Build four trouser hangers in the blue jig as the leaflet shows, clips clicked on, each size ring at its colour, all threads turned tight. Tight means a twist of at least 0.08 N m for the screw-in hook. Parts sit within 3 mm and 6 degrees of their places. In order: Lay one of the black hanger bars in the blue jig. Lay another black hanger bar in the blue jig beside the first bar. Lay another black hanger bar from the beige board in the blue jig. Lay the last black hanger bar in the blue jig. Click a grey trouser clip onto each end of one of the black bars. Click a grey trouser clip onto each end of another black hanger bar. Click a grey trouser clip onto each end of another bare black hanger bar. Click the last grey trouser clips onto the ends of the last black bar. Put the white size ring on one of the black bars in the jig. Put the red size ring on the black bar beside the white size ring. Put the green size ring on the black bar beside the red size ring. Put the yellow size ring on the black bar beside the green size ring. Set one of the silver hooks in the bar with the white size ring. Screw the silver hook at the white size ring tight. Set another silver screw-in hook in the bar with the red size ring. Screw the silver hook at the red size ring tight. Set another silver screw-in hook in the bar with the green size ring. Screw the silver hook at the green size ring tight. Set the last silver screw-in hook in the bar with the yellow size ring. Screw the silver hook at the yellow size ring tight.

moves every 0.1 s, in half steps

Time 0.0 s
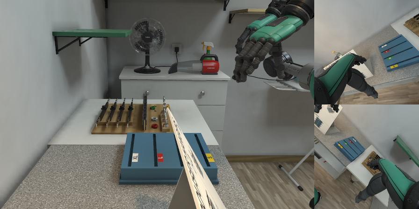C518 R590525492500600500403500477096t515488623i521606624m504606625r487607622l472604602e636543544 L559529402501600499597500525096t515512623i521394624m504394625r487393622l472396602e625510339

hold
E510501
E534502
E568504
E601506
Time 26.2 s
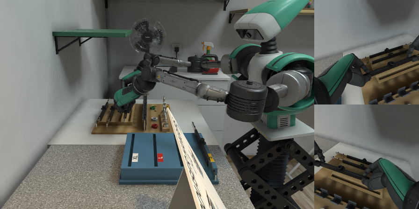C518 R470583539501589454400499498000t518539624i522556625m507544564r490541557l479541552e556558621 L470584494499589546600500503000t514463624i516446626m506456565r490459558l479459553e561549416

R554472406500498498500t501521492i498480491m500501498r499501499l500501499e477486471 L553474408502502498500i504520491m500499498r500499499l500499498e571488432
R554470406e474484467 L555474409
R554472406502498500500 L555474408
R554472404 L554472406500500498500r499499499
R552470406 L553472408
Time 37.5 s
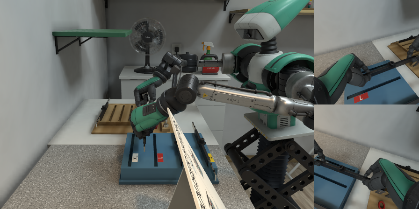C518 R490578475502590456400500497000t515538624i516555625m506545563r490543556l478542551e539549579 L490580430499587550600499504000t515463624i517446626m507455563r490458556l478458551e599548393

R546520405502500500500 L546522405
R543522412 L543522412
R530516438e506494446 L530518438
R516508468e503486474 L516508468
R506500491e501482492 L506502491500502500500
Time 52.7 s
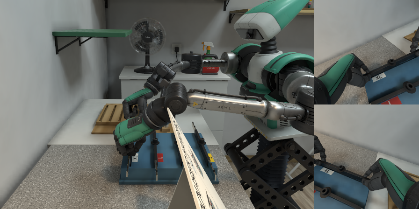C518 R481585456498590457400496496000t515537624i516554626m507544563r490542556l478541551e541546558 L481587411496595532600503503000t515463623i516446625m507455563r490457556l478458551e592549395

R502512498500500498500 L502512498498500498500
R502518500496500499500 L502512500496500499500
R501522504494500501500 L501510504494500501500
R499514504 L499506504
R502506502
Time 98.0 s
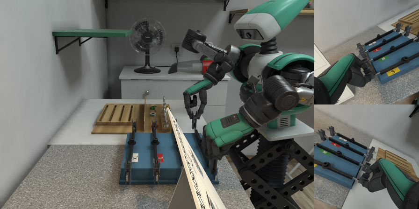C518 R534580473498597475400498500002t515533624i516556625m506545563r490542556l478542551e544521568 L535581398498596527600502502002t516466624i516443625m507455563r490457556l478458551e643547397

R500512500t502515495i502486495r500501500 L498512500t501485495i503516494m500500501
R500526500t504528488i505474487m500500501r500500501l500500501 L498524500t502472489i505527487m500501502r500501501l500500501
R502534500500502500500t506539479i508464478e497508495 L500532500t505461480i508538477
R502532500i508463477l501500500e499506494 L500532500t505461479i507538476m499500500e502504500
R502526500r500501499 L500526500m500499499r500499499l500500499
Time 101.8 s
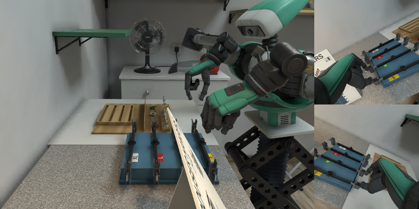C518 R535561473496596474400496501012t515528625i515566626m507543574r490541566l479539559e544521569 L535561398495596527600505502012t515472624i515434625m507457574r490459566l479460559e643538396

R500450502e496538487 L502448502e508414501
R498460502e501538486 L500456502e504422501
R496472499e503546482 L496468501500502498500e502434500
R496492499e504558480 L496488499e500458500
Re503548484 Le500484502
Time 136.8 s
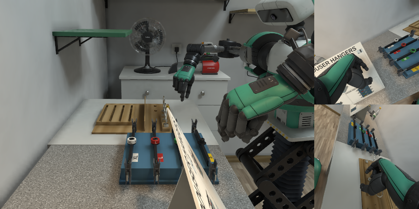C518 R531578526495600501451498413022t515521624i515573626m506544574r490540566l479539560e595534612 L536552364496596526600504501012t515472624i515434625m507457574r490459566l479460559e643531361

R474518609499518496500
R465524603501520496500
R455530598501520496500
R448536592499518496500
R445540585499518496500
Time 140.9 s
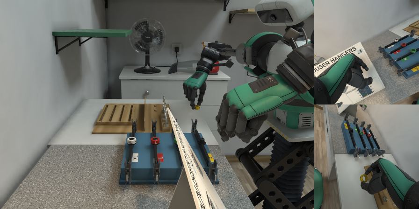C518 R541580501500600501432501427013t515527624i515565625m507545563r490543557l478541551e576537603 L536552364496596526600504501012t515472624i515434625m507457574r490459566l479460559e642531361

R519500386m500500503l501499502
R519500386
R515500387e413504386
R511498386i501494499r500500501
R501498386500500502500t500506499i501493498
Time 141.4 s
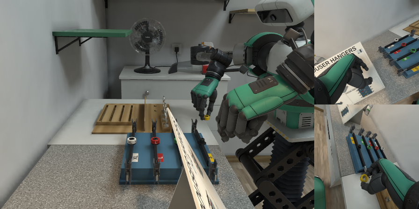C518 R545581472500600501432501427013t515527624i515566625m507544566r490542559l479540553e552539575 L536552364496596526600504501012t515472624i515434625m507457574r490459566l479460559e642531361

R491496386t500507499i501492498m500500499r500501499l500501499
R478496390t500508498i501491497m500500498r500501498
R469496393t501510498i502490498l500501498e477492396
R462496399t501511497i502490497m500500498r500501498
R460494409
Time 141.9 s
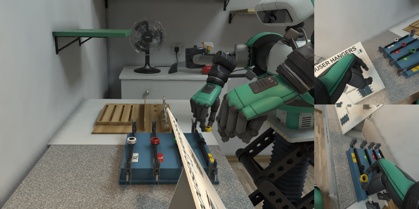C518 R540580444500600501432501427012t515527624i516564625m507544564r490543557l478542552e544538547 L536552364496596526600504501012t515472624i515434625m507457574r490459566l479460559e642531361

R469496439t501511497i501489497
R482498468
R490498490
Rt501507498i501492498
Rt501504499i501495499m500500501r500499500
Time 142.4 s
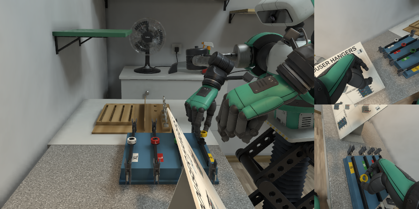C518 R535579435499600501432500427012t515528624i515565625m507544563r490543556l478542551e544538538 L536552364496596526600504501012t515472624i515434625m507457574r490459566l479460559e642531361

R500500500m500500502r500499501l500499501
Rm500500503r500499502l500499502
hold
hold
R500506502498502498500
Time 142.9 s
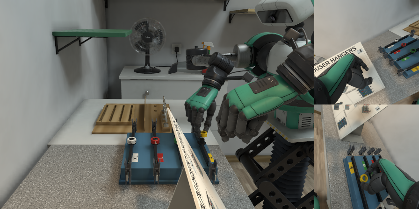C518 R535579435499600501432500427013t515527624i515565625m507544566r490542558l478541553e544538539 L536552364496596526600504501012t515472624i515434625m507457574r490459566l479460559e642531361

R502512502
R502520502498500498500
R502522502
R500520500
R500516500
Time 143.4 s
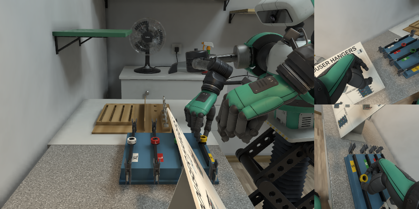C518 R536584435501600500431500427013t515527624i515565625m507544566r490542558l478541553e544541539 L536552364496596526600504501012t515472624i515434625m507457574r490459566l479460559e642531361

hold
hold
R500500500
hold
Rt500504499i500496499m500500501r500500501
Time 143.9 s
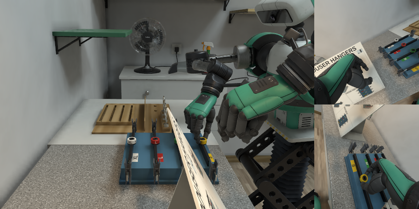C518 R536585435501600500431500427013t515527624i515565625m507544566r490542558l478541553e544542539 L536552364496596526600504501012t515472624i515434625m507457574r490459566l479460559e642531361

R500498500t500501500i500499500m500500501r500500501
Rt500499500i500501500m500500499r500500499
R498498502t500499500i500501500m500500499r500500499
Rt500498500i500502500
R500498500t500497500i500502500
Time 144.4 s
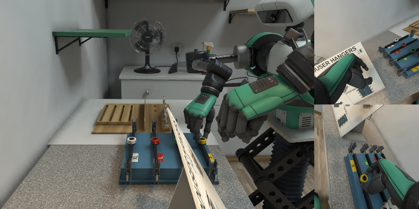C518 R535585435501600500431500427015t515525624i515567626m507544566r490542558l478541553e544542540 L536552364496596526600504501012t515472624i515434625m507457574r490459566l479460559e642531361

R500494500t500498500i500502500m500500501r500500501
R500480500i500503500m500499504r500498503l501499502
R499466508498500500500t500499500i500503500m500500506r500497504l501498503e498480510
R490460541494502499500m499500506l501498503
R479460580491506496500m499500504r500500502l500499503
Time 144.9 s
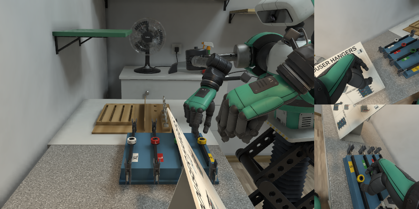C518 R535579438501600498431499428019t515523624i515571626m507544571r490539562l479539556e544539543 L536552364496596527600504501012t515472624i515434625m507457574r490459566l479460559e642531361

R473460603489508492500r500500502l500500502
R472460609489510492500m500500502r500500502
R470460608489510492500r500500502l500500502e531494609
R472460609489510492500e540492605
R470458606489510492500r500501501e547492600
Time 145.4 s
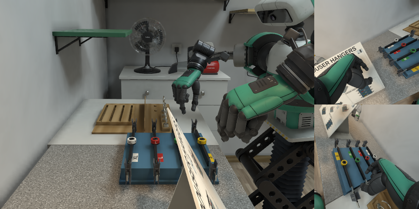C518 R527569464507599488425497434020t515523624i515572626m506543574r490539565l478538559e550539571 L536552364496596527600504501012t515472624i515434625m507457574r490459566l479460559e642531361

R472460609489510492500r500501501
R472460609489508492500
R472460609489508492500
R470460608492510490500
R470464608492510490500
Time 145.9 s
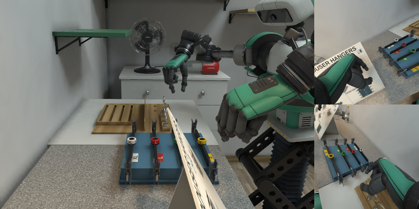C518 R520559491512597477420496441020t515523624i515572626m506543574r490540566l478538559e565538593 L536552364496596526600504501012t515472624i515434625m507457574r490459566l479460559e642531361

R470468608489510492500
R471472611489510492500e566488551
R471478613489510492500
R469484612489510492500
R469498612489510492500
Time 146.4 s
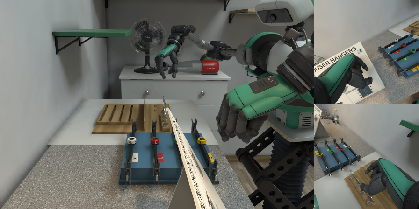C518 R512553519517593467414497448020t515523624i515572626m506543574r490540566l478538559e582536606 L536552364496596526600504501012t515472624i515434625m507457574r490459566l479460559e642531361

R469512610487510492500
R474542599487510492500
R479572580485512491500
R487598550488512490500
R493610527487512492500
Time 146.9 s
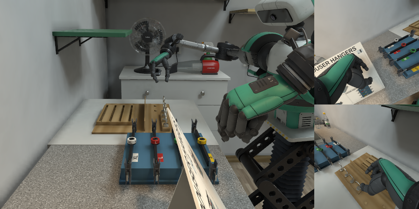C518 R506562540520587455410498456020t515523624i515572626m506543574r490540566l478538559e593538611 L536552364496596526600504501012t515472624i515434625m507457574r490459566l479460559e642531361

R498612510489510492500
R501604504491510494500
R500572500494506497500
R500538500496504497500
R500512500
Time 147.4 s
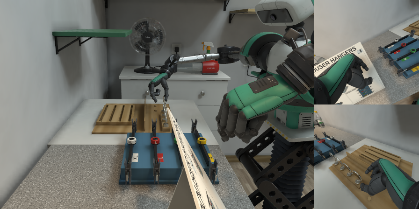C518 R506586542521582447407500463020t515523624i515572626m506543574r490540566l478538559e595542611 L536552364496596526600504501012t515472624i515434625m507457574r490459566l479460559e642531361

R502506500
hold
R500500500
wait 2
R504514489
R510530477
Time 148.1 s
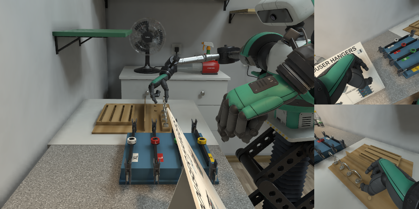C518 R506588541521582446407500464020t515523624i515572626m506543574r490540566l478538559e595542611 L536552364496596526600504501012t515472624i515434625m507457574r490459566l479460559e642531361

R511538474500498500500e496500499
R508532477t500502501i500497500e496500499
R506526481t500507501i500491500e494508497
R507526483t500501500i500498500e498510498
R506516489t501507498i501492498m500500499r500500499l501501499
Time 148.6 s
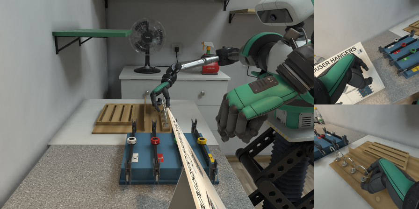C518 R508596536522582447407500463013t515527625i515566626m506543574r490540566l478538559e594543610 L536552364496596526600504501012t515472624i515434625m507457574r490459566l479460559e642531361

Rt500505500i500495500m500500501r499500500l501501500
Rt500504500i500496500m500500501
Rt500498500i499501500r500500501l500500501
Rt500504498i500496498m500500498r500500499l500500499
Rt501509497i501490497m500500497r500500497l500500497
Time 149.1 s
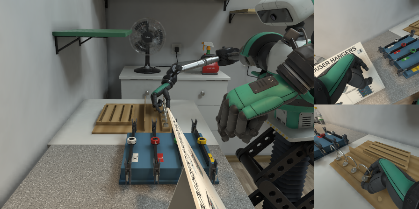C518 R509597535522582447407500463010t515529624i515563625m506544575r490540566l479539559e594544610 L536552364496596526600504501012t515472624i515434625m507457574r490459566l479460559e642531361

R500498500t501512496i502489496
R500488500t501511497m500500497r500500497l501500497
R500474500t501512497i502489497m500500497r500500497
R500464500m500500497l501501498
R500456500m500500497r500500497l500501498
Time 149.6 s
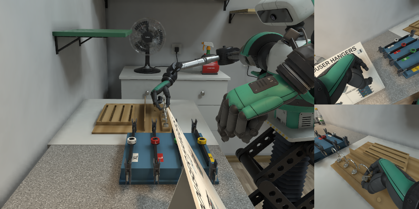C518 R509593535522582447407500463007t515531623i516562625m506544570r490540561l479540555e594542611 L536552364496596526600504501012t515472624i515434625m507457574r490459566l479460559e642531361

R500440500i501488496m500500497l500500498
R498422498m500500497r500501497l500500498
R498406491
R494400479500498500500m500500497r500501498l500501498
R486408453
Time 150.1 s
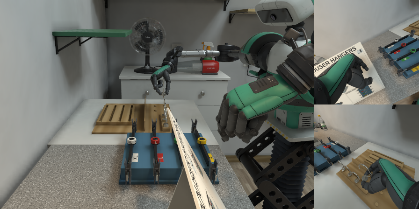C518 R508576534521582447407500463007t515530624i515561625m506544566r490541558l479540552e594539611 L536552364496596526600504501012t515472624i515434625m507457574r490459566l479460559e642531361

R481426429
R474452410t501512497m500501498r500501499l500501499e431506469
R470474399500498500500e422504459
R469490393
R469498393r499501499
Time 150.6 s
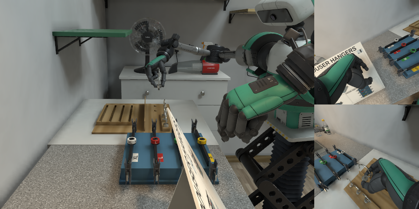C518 R502562511523582448408501461008t515530624i515561625m507545563r490542556l478542551e576541602 L536552364496596526600504501012t515472624i515434625m507457574r490459566l479460559e642531361

R471504395
R471508393
R469510393
R469516395e439502426
R470520397500498502500e445504423
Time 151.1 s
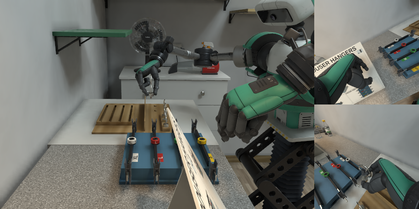C518 R494564484523582448408501461008t515530624i515561625m507545563r490543556l478542551e558543584 L536552364496596526600504501012t515472624i515434625m507457574r490459566l479460559e642531361

R470524397e452504420
R470528397e457506415
R470530397e461506412
R470534397e468508407
R470534399e474508402
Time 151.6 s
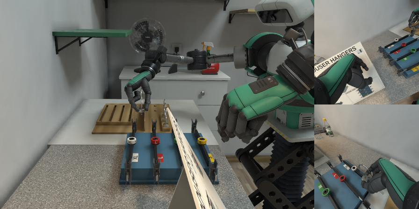C518 R487570457523583448408500460008t515530624i515561625m507545563r490543556l478542551e547544562 L536552364496596526600504501012t515472624i515434625m507457574r490459566l479460559e642531361

R470532401498500500500e482506399
R472530409
R479520437500500502500
R490514468
R496506491
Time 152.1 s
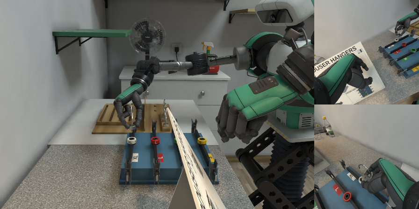C518 R482576438523582448409500459008t515530624i515561625m507545563r490543556l478542551e545545541 L536552364496596526600504501012t515472624i515434625m507457574r490459566l479460559e642531361

R498502498
hold
hold
hold
R496506487501494496500
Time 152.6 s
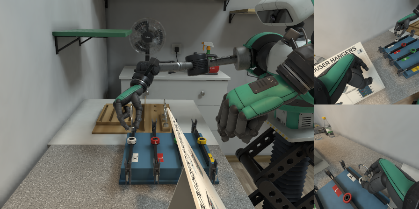C518 R481576437523582448409500459008t515530624i515561625m507545563r490543556l478542551e545545540 L536552364496596526600504501012t515472624i515434625m507457574r490459566l479460559e642531361

R494510477501490494500
R498512477501490496500
R500512490
R500512500
R502512502
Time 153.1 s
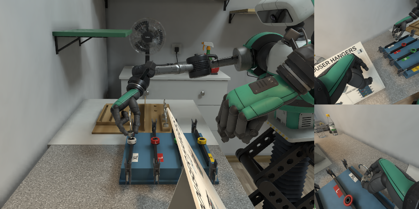C518 R481580433528582450411502454008t515530624i515561625m507545563r490543556l478542551e545546533 L536552364496596526600504501012t515472624i515434625m507457574r490459566l479460559e642531361

R504512503501500504500
R506516501501500506500
hold
R502514500502504500500
R502506500500518500500
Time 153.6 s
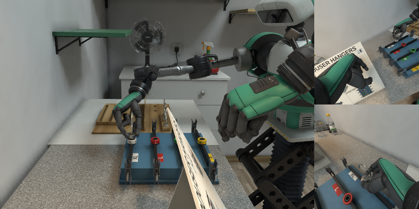C518 R482582434525583450411500455008t516530624i515561625m507545563r490543556l478542551e545547535 L536552364496596526600504501012t515472624i515434625m507457574r490459566l479460559e642531361

R504502503500532500500
R506502503500540500500
R506502503500542500500
R504502501500542500500e497486506
R504502501500542500500
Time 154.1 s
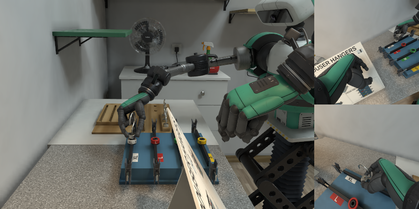C518 R482582434507583444401499486008t516530624i515561625m507545563r490543556l478542551e545545540 L536552364496596526600504501012t515472624i515434625m507457574r490459566l479460559e642531361

R504502501500542500500
R504500501500540500500
R502500500500526500500
Rt499513496
hold
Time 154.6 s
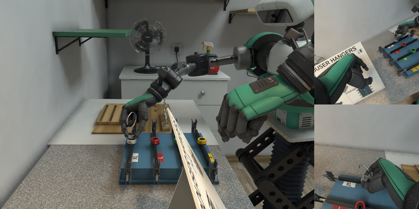C518 R482581434493582444401499512008t516530624i515561625m507545563r490543556l478542551e545545538 L536552364496596526600504501012t515472624i515434625m507457574r490459566l479460559e642531361

hold
hold
Le496522497
Le492534497
L500498500e491534496
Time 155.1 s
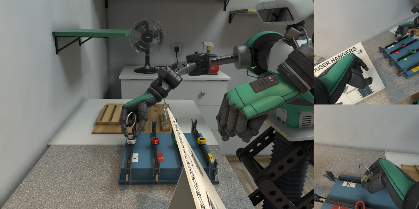C518 R482581434493582444401499512008t516531624i515562625m507545563r490543556l478542551e545544537 L536552364496596526600504501012t515472624i515434625m507457574r490459566l479460559e641534361

R500502500 L500502500500498500500e492526497
Re500506502 L500500500e490528500
Le490528500
Le488526500
Re500494498 Le486528499
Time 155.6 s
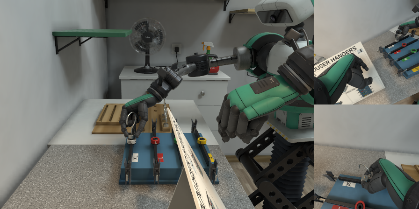C518 R482582434493582444401499512008t516531624i515562625m507545563r490543556l478542551e545545538 L536552364495596526600504502012t515472624i515434625m507457574r490459566l479460559e639541361

Le486528501
L498498500
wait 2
Rt499511497
R500498500t499505499i501495499
R500496500t500499500i500501500
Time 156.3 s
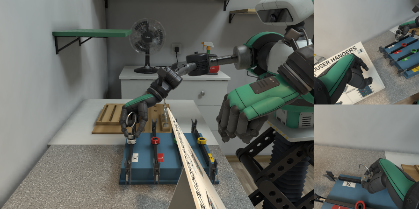C518 R482581434493582444401499512008t515530624i515562625m507545563r490543556l478542551e545544537 L536552364496596526600504502012t515472624i515434625m507457574r490459566l479460559e637545361

hold
Rt500499500i500501500
Rt500498500i500502500
R502494500t500500499i500500499 Lt500502500i500498500
R502482511t500495500i500505500m500500502r500499501l500499501
R502468521i500506500m500499506r501497503 Lt500502500
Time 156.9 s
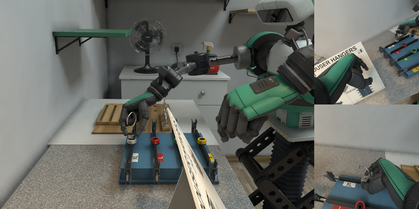C518 R482580435493582444401499512012t515528623i515565624m507545563r490542556l478542551e545543538 L536552364496596526600504502014t515474624i515432625m506457574r490459566l479460559e637545361

R504456531t500495501i500506501m500498507r500498506l500499504
R508452536m500499507r500499504l501497505 L497500506502498500500
R511460549500498500500m500500506r500500503l501499506 L484500521503486496500
R516474558500496500500r500501504l501500503e502488564 L470502539503472492500
R518482566500496500500l500501503e507490571 L460502550504462491500
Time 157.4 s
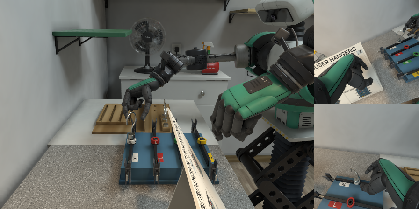C518 R484570445493582444401499511020t515522624i515571625m507543573r490540562l478539557e544540550 L533552368496596527599501511015t515475624i515432625m506456574r490459566l479460559e636543360

R520484569500496498500r500501503 L460502554504460491500
R520480569500494498500r500500502 L460500554504460491500
R520482569500494498500l501499501 L460504552506460489500
R520482567500494500500r500499501 L460504550506460489500
R520482567500494500500e525492564 L460504552504460491500
